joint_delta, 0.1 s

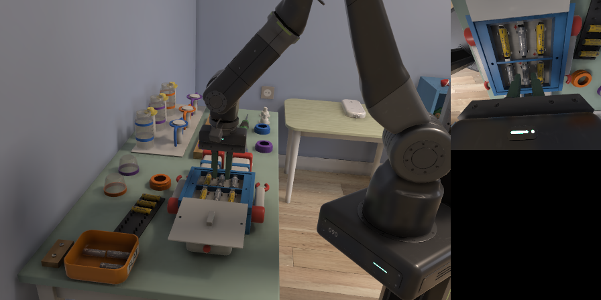R joints 44 38 104 0 38 85, 310 -333 92, 0 0 -100, 78 -63 1, 21. Torso joints 430. Base. Camera 776 386 585, -49 -75 -45, -85 53 4

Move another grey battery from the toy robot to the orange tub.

R501519504501475499500 B500500500
